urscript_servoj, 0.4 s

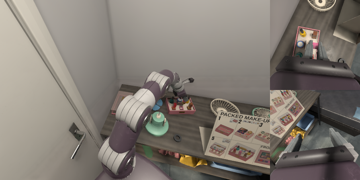R joints 93 -16 37 138 89 47 28, 212 -425 262, 71 -27 -65, -35 -94 0, 94. L joints 6 39 39 49 47 41 92, 645 148 162, 39 -43 -81, -75 -67 0, 18. Torso joints 734. Base. Head 42 46. Camera 3 53 812, 52 46 -72, 66 -75 0
servoj([1.6211, -0.2833, 0.6504, 2.4008, 1.5468, 0.8155, 0.4936]) # right
rq_move(0) # right
servoj([0.1125, 0.6825, 0.6825, 0.8466, 0.8124, 0.7136, 1.6137]) # left
rq_move(207) # left
set_torso([0.734])
set_base([0.000, 0.000, 0.0000])
set_head([0.7259, 0.8029])

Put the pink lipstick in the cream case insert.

servoj([1.6202, -0.2839, 0.6506, 2.4010, 1.5480, 0.8146, 0.4935]) # right
servoj([0.1186, 0.6987, 0.6707, 0.8320, 0.8090, 0.7217, 1.6114]) # left
rq_move(255) # left
